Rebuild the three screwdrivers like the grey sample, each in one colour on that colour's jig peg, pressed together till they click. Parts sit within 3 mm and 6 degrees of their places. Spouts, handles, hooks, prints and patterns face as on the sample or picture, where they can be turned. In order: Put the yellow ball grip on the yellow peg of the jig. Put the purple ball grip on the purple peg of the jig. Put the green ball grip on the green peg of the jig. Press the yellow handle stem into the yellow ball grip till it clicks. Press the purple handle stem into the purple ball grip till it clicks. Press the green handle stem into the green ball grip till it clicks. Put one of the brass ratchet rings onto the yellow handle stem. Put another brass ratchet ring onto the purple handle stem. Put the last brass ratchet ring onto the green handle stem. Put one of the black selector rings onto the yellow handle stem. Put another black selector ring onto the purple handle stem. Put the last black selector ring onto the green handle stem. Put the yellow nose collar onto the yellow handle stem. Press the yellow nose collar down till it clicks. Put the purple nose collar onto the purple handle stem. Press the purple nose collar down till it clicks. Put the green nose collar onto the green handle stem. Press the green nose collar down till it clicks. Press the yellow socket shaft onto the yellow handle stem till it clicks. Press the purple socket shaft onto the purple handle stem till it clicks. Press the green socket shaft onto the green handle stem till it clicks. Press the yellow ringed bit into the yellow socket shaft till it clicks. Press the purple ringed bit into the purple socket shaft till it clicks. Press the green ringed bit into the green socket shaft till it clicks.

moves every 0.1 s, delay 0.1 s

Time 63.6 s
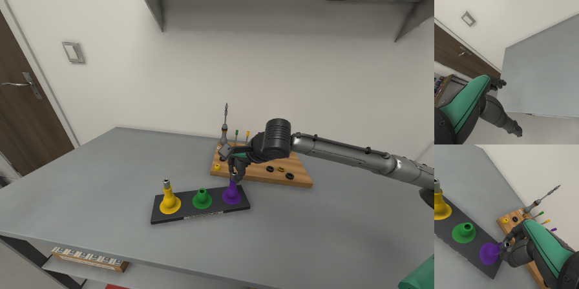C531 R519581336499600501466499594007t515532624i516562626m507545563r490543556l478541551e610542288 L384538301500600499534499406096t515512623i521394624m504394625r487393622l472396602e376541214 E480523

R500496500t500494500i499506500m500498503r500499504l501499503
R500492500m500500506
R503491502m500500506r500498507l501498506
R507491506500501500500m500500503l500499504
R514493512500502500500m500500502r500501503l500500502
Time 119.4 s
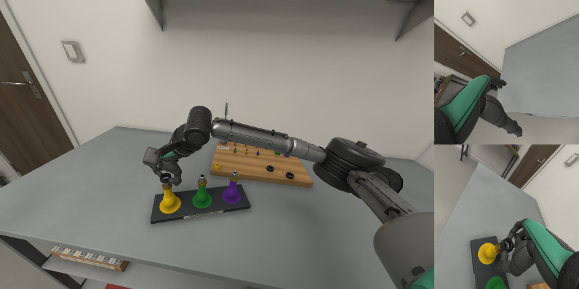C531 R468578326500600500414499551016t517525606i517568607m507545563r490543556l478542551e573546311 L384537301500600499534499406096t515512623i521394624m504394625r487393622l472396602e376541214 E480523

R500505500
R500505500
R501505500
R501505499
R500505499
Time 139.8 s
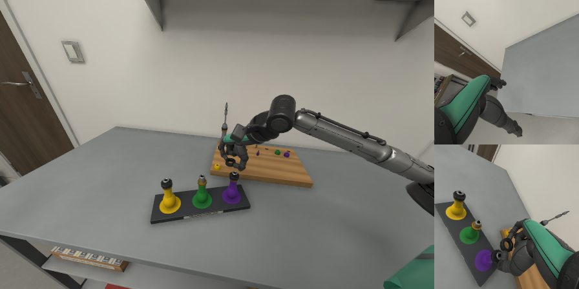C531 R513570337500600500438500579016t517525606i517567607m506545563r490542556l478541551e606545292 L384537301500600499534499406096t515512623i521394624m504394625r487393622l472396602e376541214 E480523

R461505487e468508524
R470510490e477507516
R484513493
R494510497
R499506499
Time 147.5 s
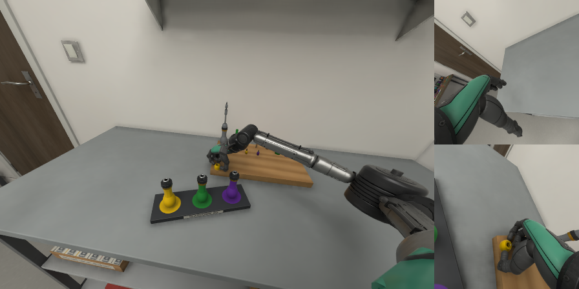C531 R507601370500600500425500566015t517526606i518567607m506543575r490540566l479539560e591557302 L384537301500600499534499406096t515512623i521394624m504394625r487393622l472396602e376541214 E480523

Rt500502500i500495500
Rt500500499i500499499m500500499
R500497500t500502499i500497499m500500498r500500498l500500498
R500492499500499500500m500500497r500500497
R497484497t501504499i501496499m500500497r500500497l501500497
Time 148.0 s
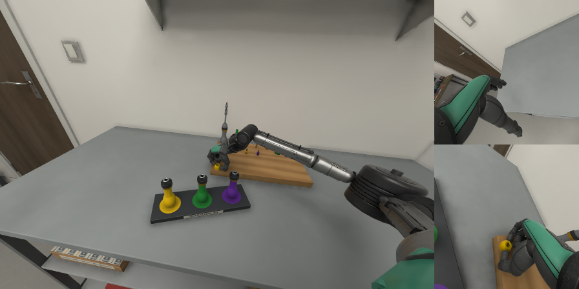C531 R507601370500600500425500566012t517526606i518564607m506543574r490540566l479539559e591557302 L384537301500600499534499406096t515512623i521394624m504394625r487393622l472396602e376541214 E480523

R494477493500498500500t501504498i501495498m500500497r500500497
R487473485500497500500t500505498i501494498m500500497r500500497l501501498
R480472477500496501500t500506498i501493497m500500497r500500497l500500498
R474472470500495501500e495491505
R471473466500494500500t500506497i501492496m500500497r500500497l500500498
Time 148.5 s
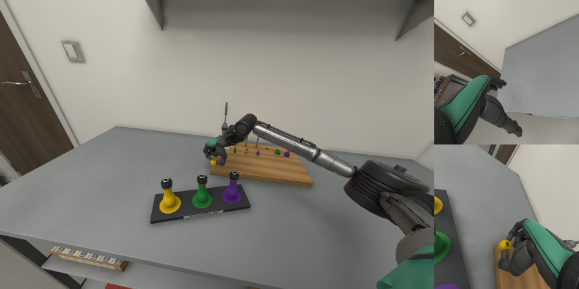C531 R500588362499600500422499562011t518528607i518564608m507543568r490540560l479540555e589553303 L384537301500600499534499406096t515512623i521394624m504394625r487393622l472396602e376541214 E480523

R470475464500493500500
R469477464500493500500i501492497m500500497r500501498l500501498
R468479463500493501500
R467480463500493501500
R468483462500494500500t500504498i501494497m500501498r500501499l500501499
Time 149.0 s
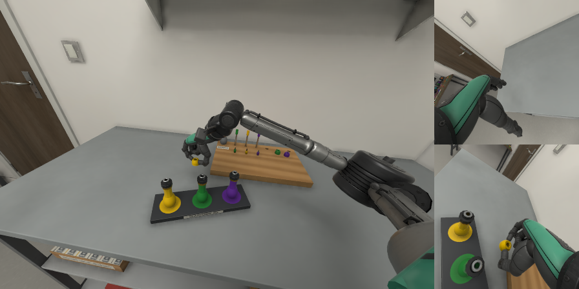C531 R485577345499600501415498553011t518528607i517564608m507543565r490541558l478540553e584551307 L384537301500600499534499406096t515512623i521394624m504394625r487393622l472396602e376541214 E480523

R469486463500495500500e478494509
R472492468500496501500m500501499r499501499l500501499e481496507
R478498474m500501500r499501499e484499505
R486504484499499500500
R493507492
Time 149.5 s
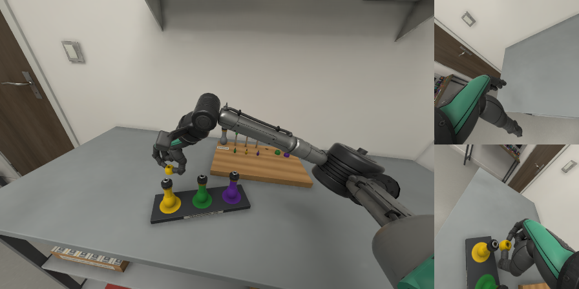C531 R469571327498600501411498546012t518528607i517564608m507545563r490542556l478542551e572550311 L384537301500600499534499406096t515512623i521394624m504394625r487393622l472396602e376541214 E480523

hold
R500502499
hold
hold
hold
R501501500
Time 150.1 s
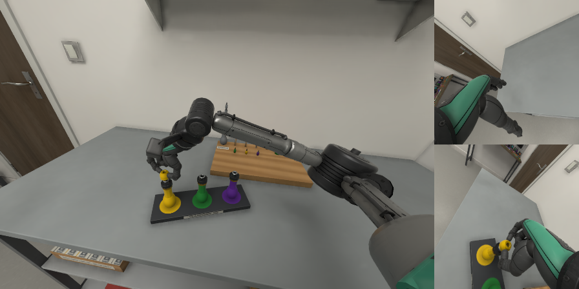C531 R468573326498600501411498546012t518528607i517564608m507545563r490542556l478542551e572550311 L384537301500600499534499406096t515512623i521394624m504394625r487393622l472396602e376541214 E480523

R501502500501500500500
R500503500
R500504500
R500504500
R501504500
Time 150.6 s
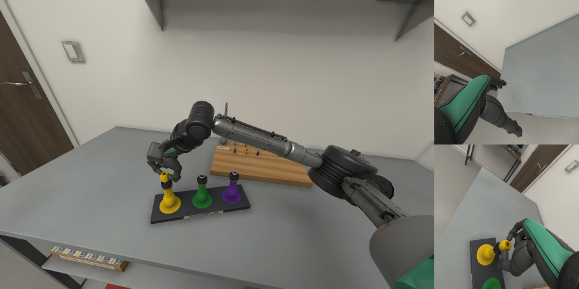C531 R468575326498600501411498546012t518528607i517564608m507545563r490542556l478542551e572551311 L384537301500600499534499406096t515512623i521394624m504394625r487393622l472396602e376541214 E480523

R501504500
R500504500
R500504500
R500504500
R500503500
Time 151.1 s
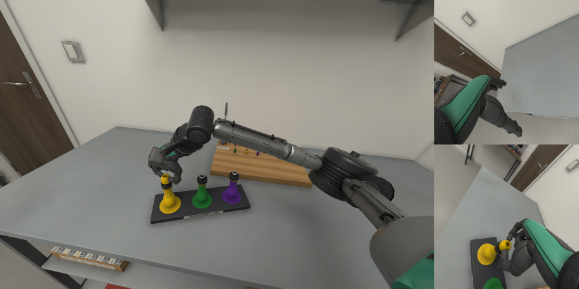C531 R468577326498600501411498546012t518528607i517564608m507545563r490542556l478542551e572552311 L384537301500600499534499406096t515512623i521394624m504394625r487393622l472396602e376541214 E480523

R500502500
hold
hold
hold
R500499500t500502499i501497499
R500498500t500500499i500499500
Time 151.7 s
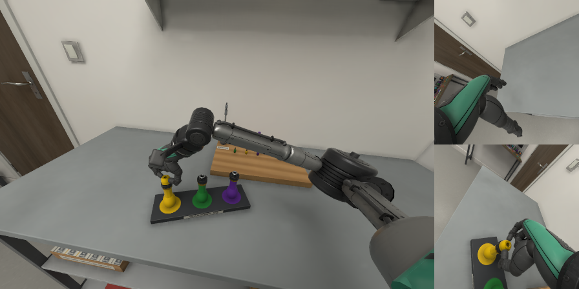C531 R468578326498600501411498546012t518528607i517564608m507545563r490542556l478542551e572552311 L384537301500600499534499406096t515512623i521394624m504394625r487393622l472396602e376541214 E480523

R500496500500500499500t500499500i500501500
R500494499t500498500i500502500
R500492499t500497500i500503499
R500491499499500499500t500497500i500503500
R500492500t499499500i499503500m500499504r500498503l500500502
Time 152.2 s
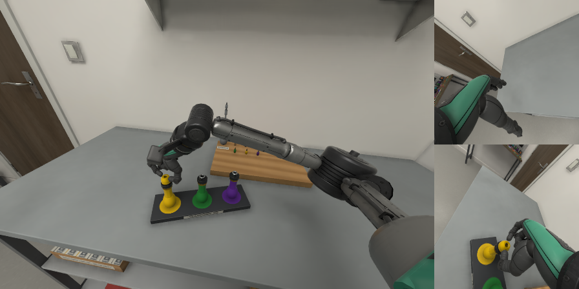C531 R468576326499600501411499546015t517526607i518566608m507545563r490542556l478542551e572551311 L384537301500600499534499406096t515512623i521394624m504394625r487393622l472396602e376541214 E480523

R500495500m500498507r500498506l501498505
Rm500498508r500500505l500499503
Rm500500506r500500503l501498505
Rm500501504r500500502
Rr500500502
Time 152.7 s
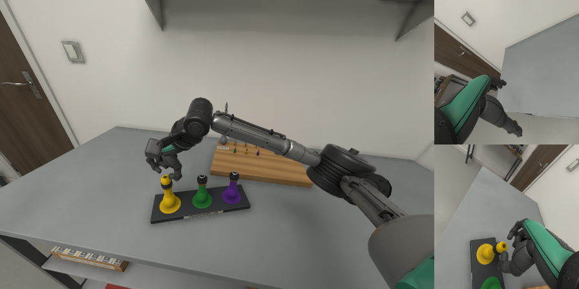C531 R468574326500600501411500546017t517524607i517569608m507543572r490541562l478540556e571550311 L384537301500600499534499406096t515512623i521394624m504394625r487393622l472396602e376541214 E480523

Rt501503500i501497500r500500504l500500502
Rt501505500i501494500m500500501r500500503
hold
Ri500494500
Ri500494500
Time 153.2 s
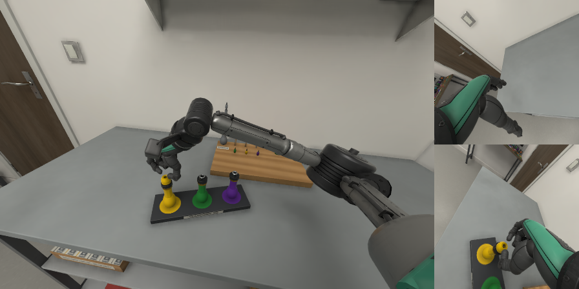C531 R468574326500600501411500546010t517529607i518564608m507544574r490540566l478539560e571550311 L384537301500600499534499406096t515512623i521394624m504394625r487393622l472396602e376541214 E480523

Rt500502500i501494500
Rt500503499i501494499
Rt500504499i501494499
Rt500504500i500495500
Rt500504500i500495500
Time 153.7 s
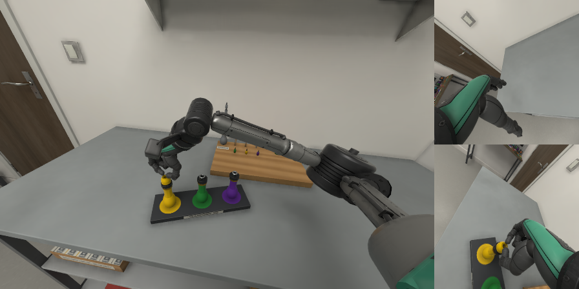C531 R468574326500600500411500546002t517533606i519555608m507544574r490540566l478539560e571550311 L384537301500600499534499406096t515512623i521394624m504394625r487393622l472396602e376541214 E480523

hold
Rt500503500
R500500500t500503500
R500502500t500503500
R500504500t500505500
